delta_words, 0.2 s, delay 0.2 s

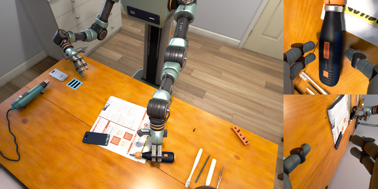R -317 688 710, 57 46 -68, 38 -88 -28, 70, tips 0 -44 145, 12 43 147, -12 43 147. L 81 768 275, 4 90 -43, 8 42 90, 52, tips 0 35 145, 12 -35 146, -12 -35 146. Camera 799, 2 78 62, 100 -2 0

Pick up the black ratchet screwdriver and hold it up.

R right 0 open 1t500500501i500500500m500500500 L down 2 close 13t500493500i500507500m500507500
